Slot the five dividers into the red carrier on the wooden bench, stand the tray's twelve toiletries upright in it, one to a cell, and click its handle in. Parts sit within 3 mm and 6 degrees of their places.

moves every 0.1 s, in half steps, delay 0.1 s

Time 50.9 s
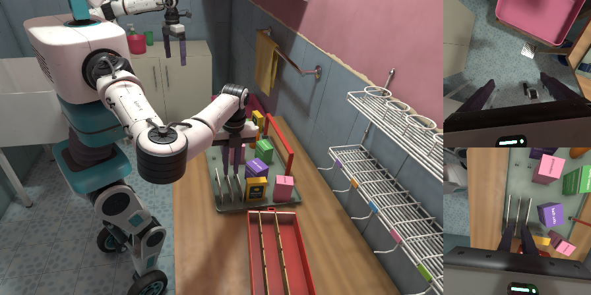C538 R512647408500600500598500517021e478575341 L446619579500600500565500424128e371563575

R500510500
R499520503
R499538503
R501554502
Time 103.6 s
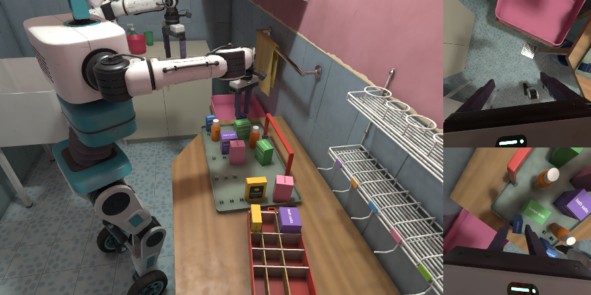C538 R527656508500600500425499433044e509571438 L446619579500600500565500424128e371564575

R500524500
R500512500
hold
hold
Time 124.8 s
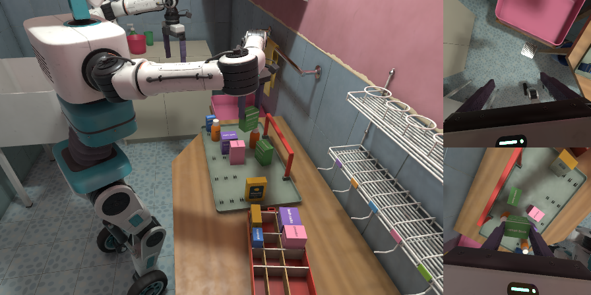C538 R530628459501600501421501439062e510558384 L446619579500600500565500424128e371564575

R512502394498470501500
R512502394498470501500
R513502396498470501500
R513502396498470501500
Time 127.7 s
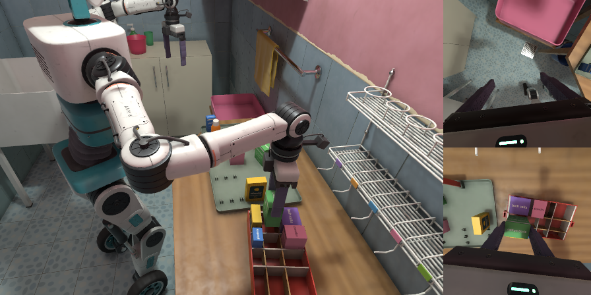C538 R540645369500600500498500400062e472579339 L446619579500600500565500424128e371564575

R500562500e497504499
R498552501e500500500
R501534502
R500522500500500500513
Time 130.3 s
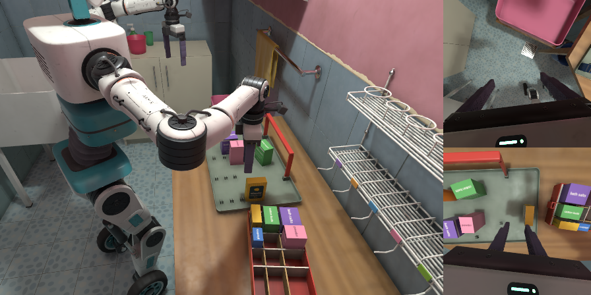C538 R523644416501600499499499400043e491570351 L446619579500600500565500424128e371564575

R464498598
R465500600e556468572
R464500598e553462578
R464498598
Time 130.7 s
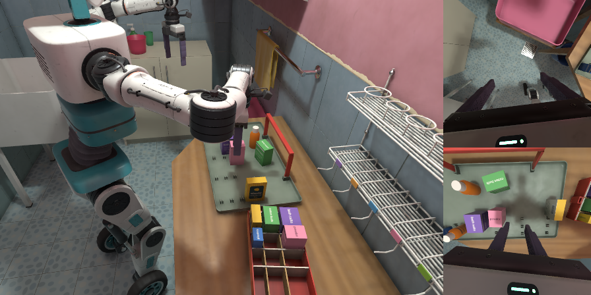C538 R516644438500600499500499400043e504564368 L446619579500600500565500424128e371564575

R464500598
R465500600
R464502598
R464500598
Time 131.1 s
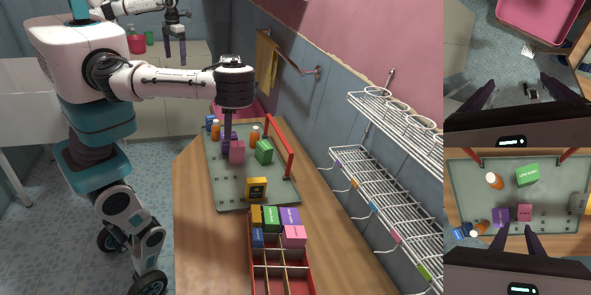C538 R508644459500600499500499400043e512559390 L446619579500600500565500424128e371564575

R466500597503498501500e513488597
R469500587e505488590
R474500575
R480500556
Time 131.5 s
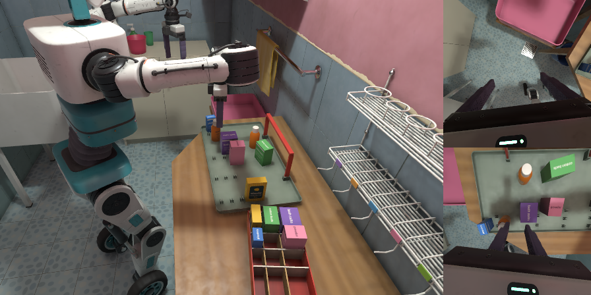C538 R501644479500600499501499400043e514557410 L446619579500600500565500424128e372564575

R487500536
R494500519
hold
hold
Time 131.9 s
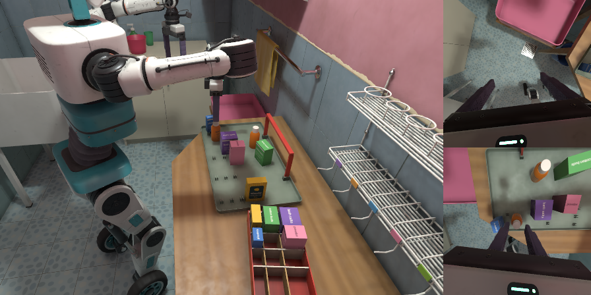C538 R498644486500600500501500400043e514558415 L446619579500600500565500424128e371564575

hold
hold
R500506500
R498514501
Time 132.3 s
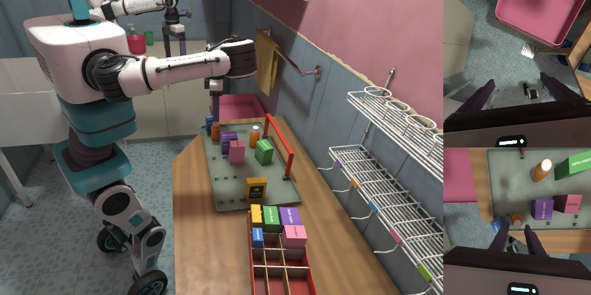C538 R498644486500600500501500400043e514558415 L446619579500600500565500424128e371564575

R498524501
R500530500
R500528500
R500520500
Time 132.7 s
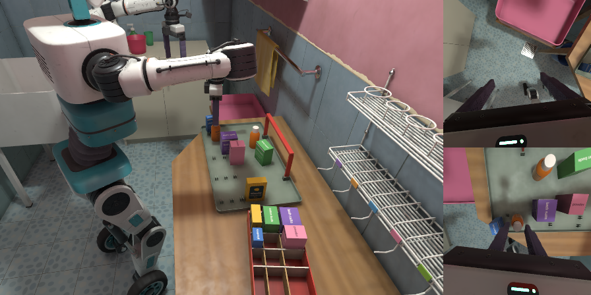C538 R498650486500600500501500400043e514561416 L446619579500600500565500424128e371564575

hold
R500502500
R500500500500500500472
hold
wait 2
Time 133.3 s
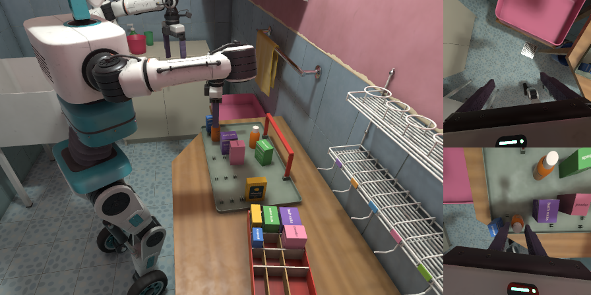C538 R498651486500600500501500400043e514561416 L446619579500600500565500424128e371564575

hold
hold
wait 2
R500490500
R500478500
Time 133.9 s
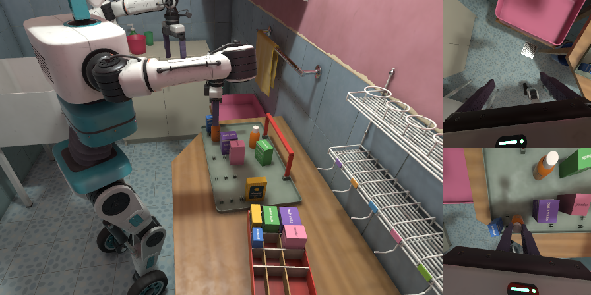C538 R498651486500600500501500400023e514561416 L446619579500600500565500424128e371564575

R500456500
R499436498
R502418495
R507410483
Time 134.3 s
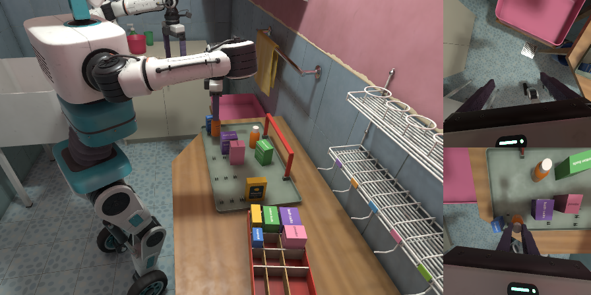C538 R498640486500600500501500400023e514555414 L446619579500600500565500424128e371564575

R516424453e495466444
R523446424
R529470405
R531486400
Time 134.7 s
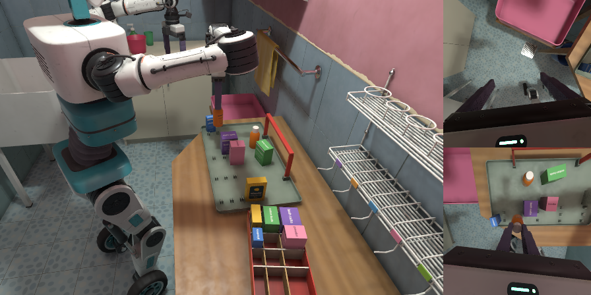C538 R502625474500600501501501400023e512551396 L446619579500600500565500424128e371564575

R532494399
R532498399
R534498398497502499500
R532500399
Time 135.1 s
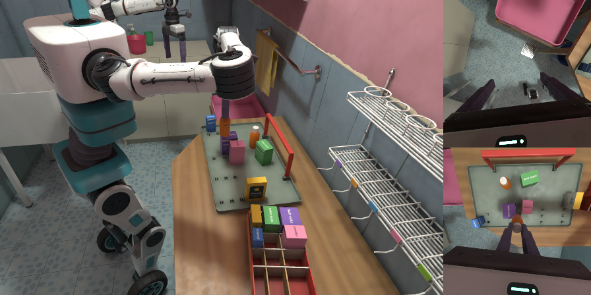C538 R509624452500600501501501400023e506558374 L446619579500600500565500424128e371564575

R532498399
R534498398
R534498398
R532500399
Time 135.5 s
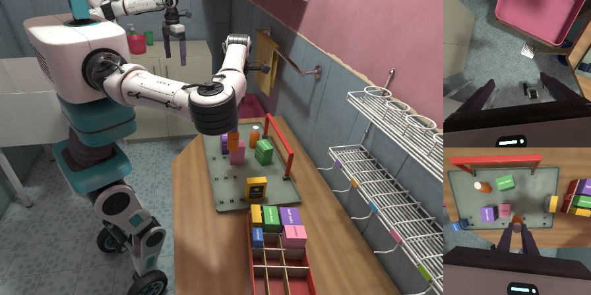C538 R516624430500600501500501400023e495566356 L446619579500600500565500424128e371564575

R532498399
R534498398e443540453
R534498398e447544460
R534498398e455536470
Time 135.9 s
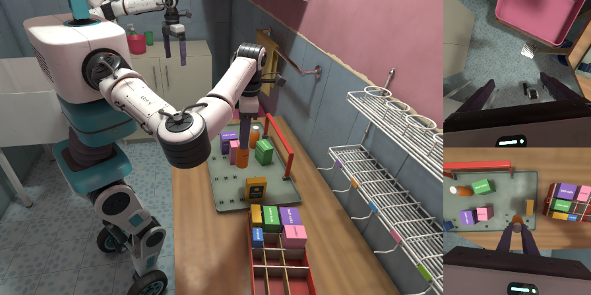C538 R523623408500600501500501400023e483576345 L446619579500600500565500424128e371564575

R532500399498502501500e456524473
R532500399e460506476
R534498398e463486477
R534498398e466478479
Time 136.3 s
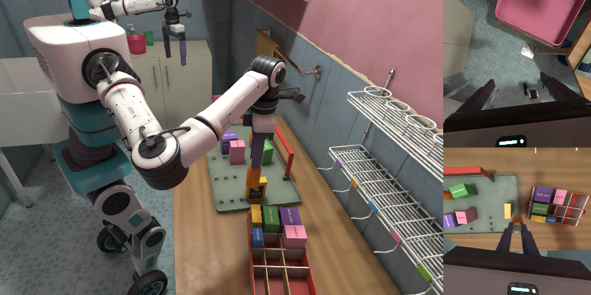C538 R529623386499600501499501400023e473577339 L446619579500600500565500424128e371564575

R535496400e470470482
R535496400e477472487
R531500409e485488492
R528506424499502498500e495500498
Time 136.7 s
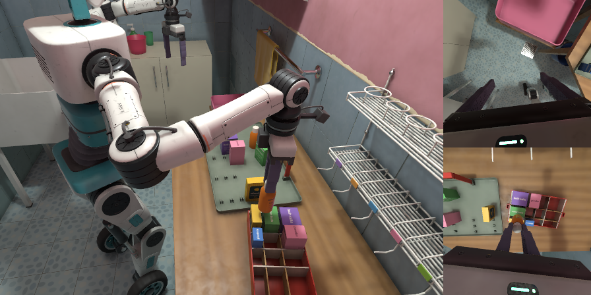C538 R536623364499600501499501400023e469573337 L446619579500600500565500424128e371564575

R519514451
R510520476
R504514491
R502504499
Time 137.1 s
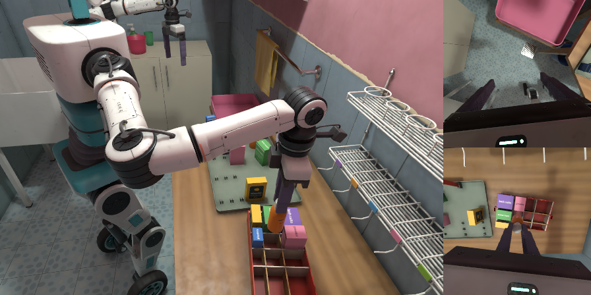C538 R539626355499600500498500400023e468573336 L446619579500600500565500424128e371563575

hold
hold
R500500500
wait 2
R500508500
R500520500
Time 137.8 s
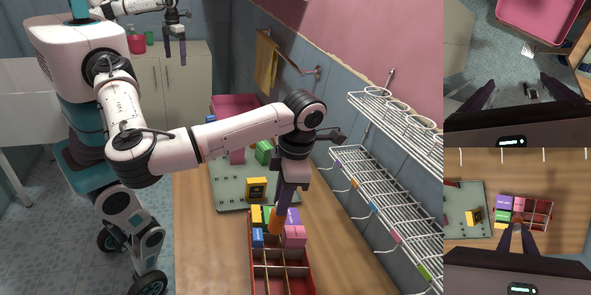C538 R540626355500600500498500400023e468573336 L446619579500600500565500424128e371563575

R498538501
R500554500
R500566500
R500570500502500499500e497510499
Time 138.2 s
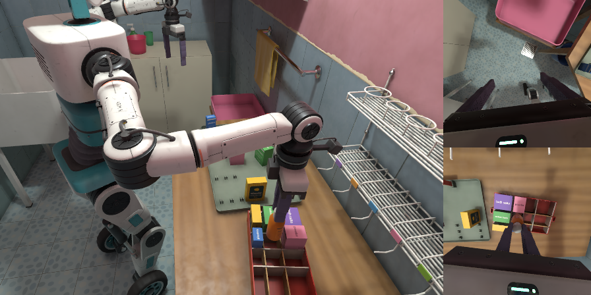C538 R540636355499600500498500400023e467573336 L446619579500600500565500424128e371563575

R500564500
R500552500
R500534500
R500522500500500500513
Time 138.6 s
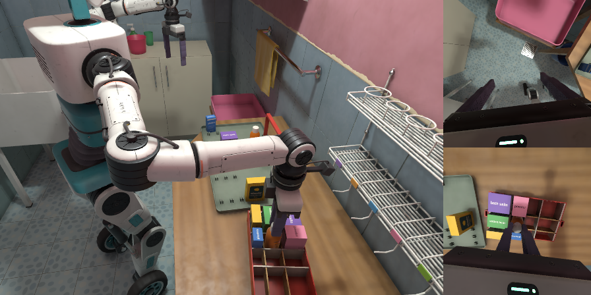C538 R540649355500600501498501400023e467574336 L446619579500600500565500424128e371564575

hold
R500502500
hold
hold
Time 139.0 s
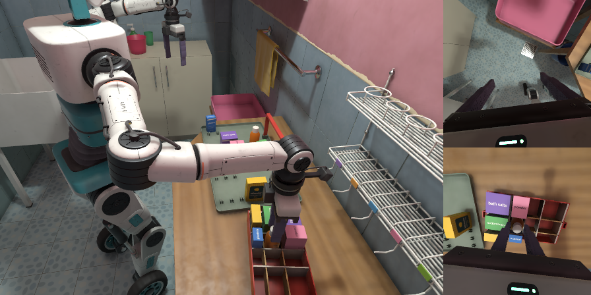C538 R540651355500600501498501400036e468574336 L446619579500600500565500424128e371564575

hold
R500490500
R498478501
R498460505
R499448514500498500508
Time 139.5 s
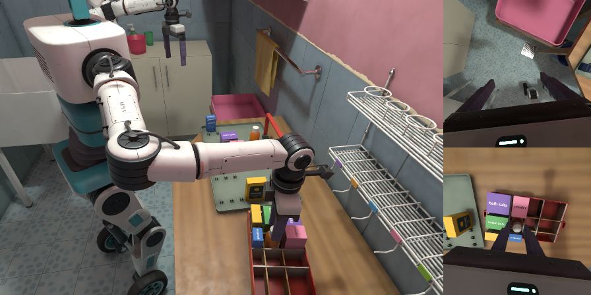C538 R539648355500600501498501400036e467573336 L446619579500600500565500424128e371564575

R494466548500496500500
R488492584500494500500e518504508
R485506603498492501500e524504510
R484512606500492500500
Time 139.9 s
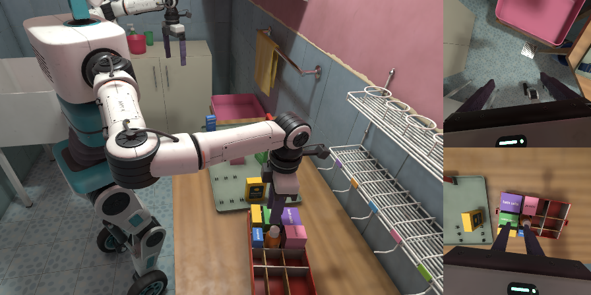C538 R538642368500600501502501400036e470573337 L446619579500600500565500424128e371564575

R484514606500492500500
R485512603500492500500
R486512593501492502500
R488510579501494502500
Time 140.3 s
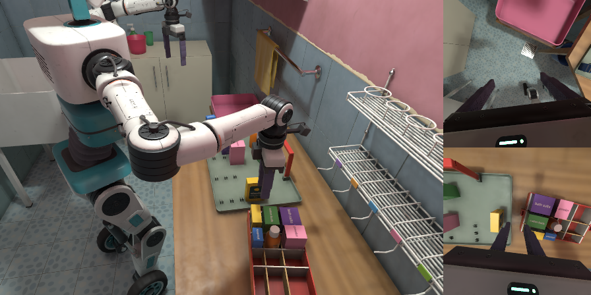C538 R534645390500600499508499400044e479572342 L446619579500600500565500424128e372564575

R491506559502496499500
R494504540502496499500
R497502520
R499502507
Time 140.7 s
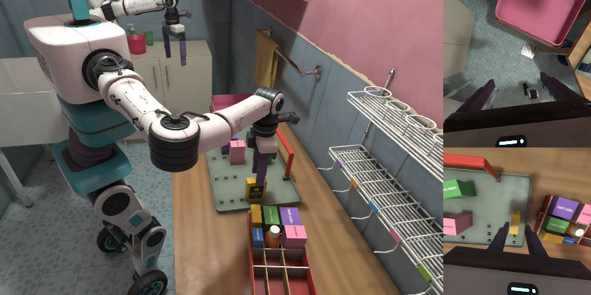C538 R533646402500600500511500401044e484571345 L446619579500600500565500424128e372564575

hold
R500500500
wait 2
R500508500
R500518500
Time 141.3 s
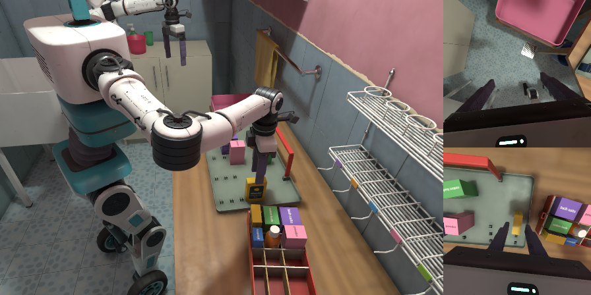C538 R533647402500600500511500401044e484571345 L446619579500600500565500424128e371564575

R500532500
R500540500
R500534500
R500522500
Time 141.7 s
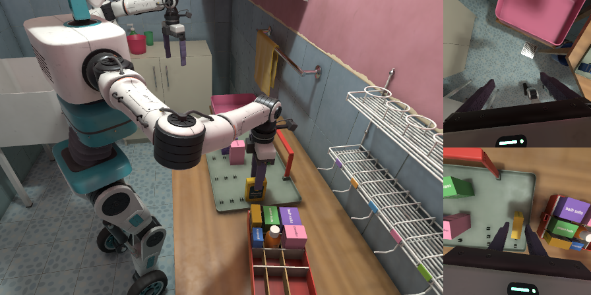C538 R533654402500600500511500401044e485571346 L446619579500600500565500424128e371564575

R500512500
hold
hold
R500498500500500500477
hold
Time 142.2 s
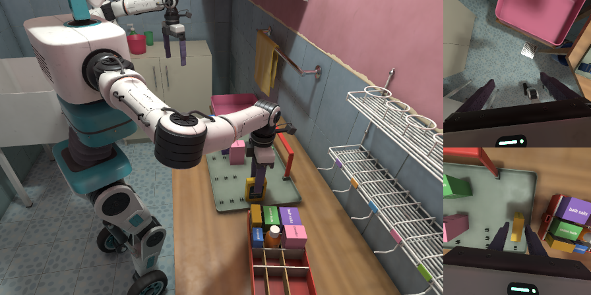C538 R533656402500600500511500401044e485571346 L446619579500600500565500424128e371564575

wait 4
R500500500500500500495
hold
hold
R500490500
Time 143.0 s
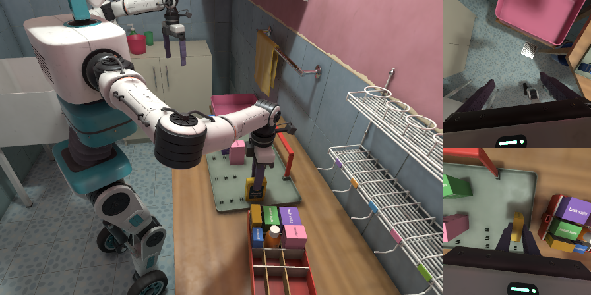C538 R533656402500600500511500401025e485571346 L446619579500600500565500424128e371564575

R500478500
R498458496500496500500
R490444490500492500500
R475450475500480500500e465508476 Le498500501
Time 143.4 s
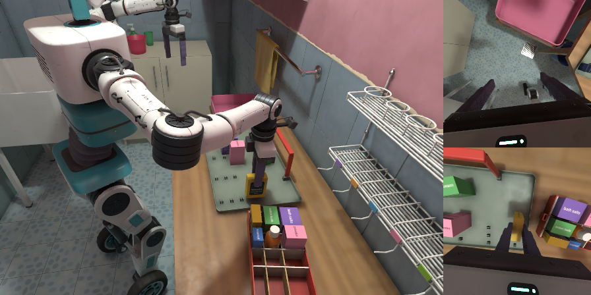C538 R532648401500600500514500401025e483571344 L446619579500600500565500424128e371564575

R462464459500468500500e448512466
R456476451500464500500e442514467
R453484450499462503500
R456484451499462503500
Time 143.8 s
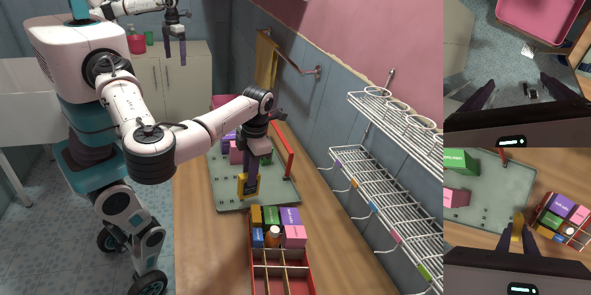C538 R523641391501600500539500408025e470574337 L446619579500600500565500424128e371564575

R458486450498462501500
R461486448500462500500
R468486444500462500500
R479486439498462501500e445506486
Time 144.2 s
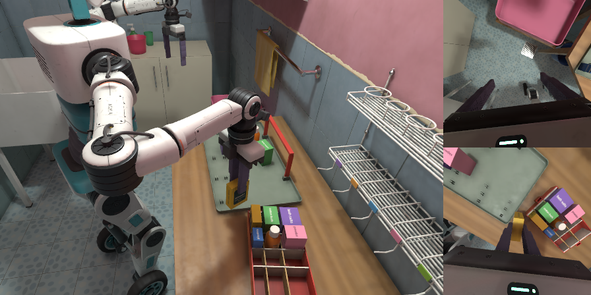C538 R514638380501600501564500423025e456574332 L446619579500600500565500424128e371564575

R489488436498462501500e451508490
R500488432499462503500e465506494
R509486427500462500500
R520486422500462500500
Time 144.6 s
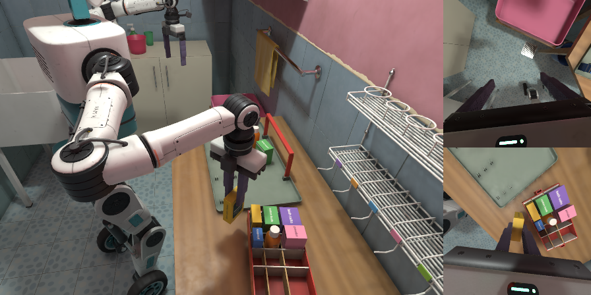C538 R514635365500600501583500444025e447575331 L446619579500600500565500424128e371564575

R528486417498462501500
R535488416497462499500e507498501
R538490414499462498500e514498501
R540496413499460498500e520498503 Le502492499
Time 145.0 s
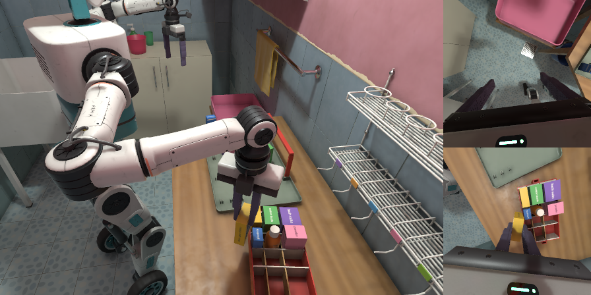C538 R521633347500600501595500470025e448574331 L446619579500600500565500424128e371564575

R538504414497462499500e522498504
R534522423497466499500
R528538438497472499500
R519540463497482499500
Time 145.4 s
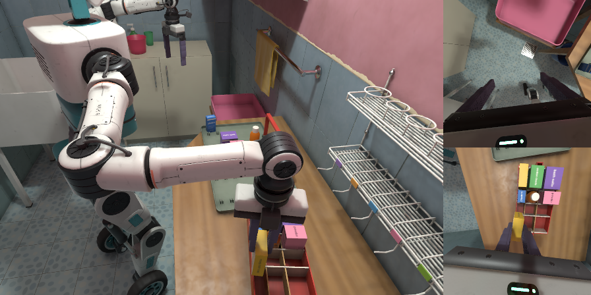C538 R528637330499600501600501495025e453574332 L446619579500600500565500424128e371563575

R509534484499492498500
R504520495
hold
R500500500
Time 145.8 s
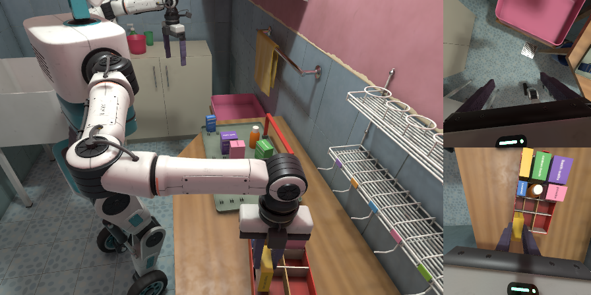C538 R529642328500600500600500499025e454574332 L446619579500600500565500424128e371563575

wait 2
R500508500
R500516500
R500530500e503512501
R500542500
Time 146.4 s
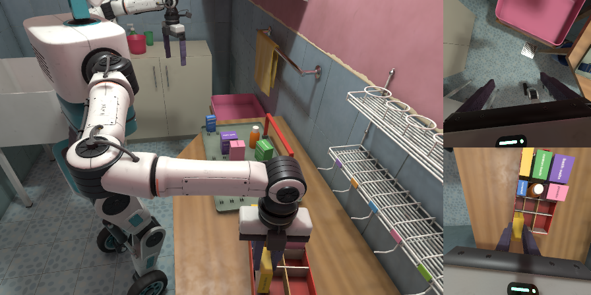C538 R529645328500600500600500498025e454575332 L446619579500600500565500424128e371563575

R500546500
R500540500
R500530500
R500518500500500500513
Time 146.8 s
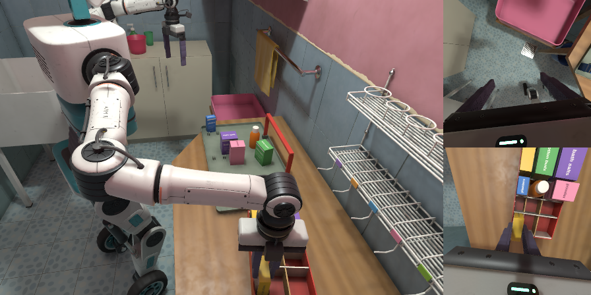C538 R529654328500600500600500498025e455577332 L446619579500600500565500424128e371563575

R498508501
R500502500
hold
hold
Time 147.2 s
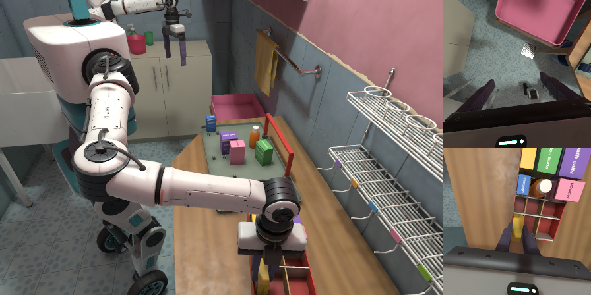C538 R529656328500600500600500498034e455577332 L446619579500600500565500424128e371563575

hold
hold
hold
R500490500
R498478501
